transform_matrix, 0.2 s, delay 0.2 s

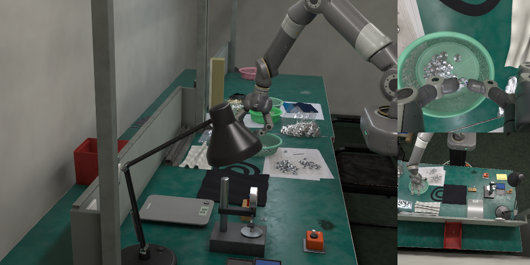R 544 -368 85, 17 -2 -99, 97 -15 17, 11, tips 0 -20 158, 30 104 173, 0 15 160, -30 110 169. Camera 423 1711 779, 15 -94 -32, -99 -17 2
matrix: 0.148 0.974 0.169 0.544 0.989 -0.148 -0.016 -0.368 0.009 0.169 -0.985 0.085; gripper: 0.011; thumb: 0.000 -0.020 0.158; index: 0.030 0.104 0.173; middle: 0.000 0.015 0.160; ring: -0.030 0.110 0.169

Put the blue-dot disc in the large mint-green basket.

matrix: 0.181 0.965 0.192 0.548 0.983 -0.180 -0.023 -0.396 0.012 0.193 -0.981 0.077; gripper: 0.000; thumb: 0.000 -0.017 0.156; index: 0.030 0.110 0.168; middle: 0.000 0.010 0.158; ring: -0.030 0.112 0.167
